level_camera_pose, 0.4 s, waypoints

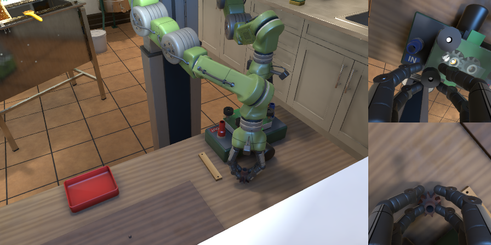R 158 645 580, -5 98 -21, -97 0 25, 14, tips 19 -15 146, 18 15 147, -18 15 147, -18 -15 147. L 231 553 826, 0 100 0, -68 0 -74, 25, tips 18 21 146, 18 -20 146, -18 -20 146, -18 20 147. Base. Camera 1548, -2 61 79, 100 3 0
R540661395495598479403500525014t500500500i500500500m500500500r500500500 L558638457500600500432500426025t500500500i500500500m500500500r500500500 B500500500

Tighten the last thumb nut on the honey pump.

Rm500484494r500514495 L557638457500600500447500415027t500501500i500499500m500498500r500502500
